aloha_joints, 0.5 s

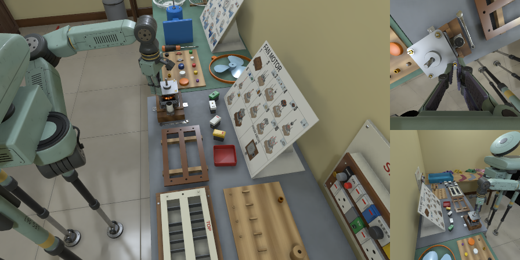R joints -109 111 75 112 65 96 21, 506 315 131, 0 0 -100, -47 -88 0, 7. Torso joints 554. Base. Camera 571 -477 770, 6 66 -75, 99 -14 -4
[-1.905, 1.930, 1.304, 1.959, 1.138, 1.667, 0.368, 0.06, 0.554, 0.000, 0.000, 0.000]

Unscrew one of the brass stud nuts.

[-1.900, 1.936, 1.301, 1.968, 1.128, 1.666, -0.801, 0.04, 0.553, 0.000, 0.000, 0.000]
